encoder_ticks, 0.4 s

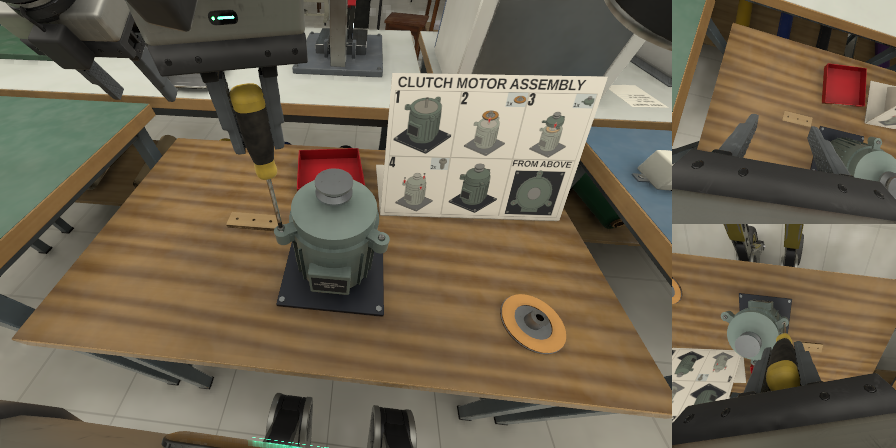R joints 111 -7 -81 78 -71 100 -111, 351 115 331, 0 0 -100, -33 94 0, 29. L joints 109 69 -86 110 -93 90 43, 466 321 318, 41 2 -91, 4 -100 0, 70. Torso joints 362. Base. Head 6 51. Camera 115 8 489, 63 7 -78, 11 -99 0
3310,1967,1124,2932,1242,3187,780,29,3284,2829,1068,3298,988,3073,2536,70,362,0,0,2048,2118,2627

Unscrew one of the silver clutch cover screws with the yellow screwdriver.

3315,1966,1131,2927,1244,3193,764,0,3284,2829,1068,3298,989,3073,2536,70,362,0,0,2048,2118,2627
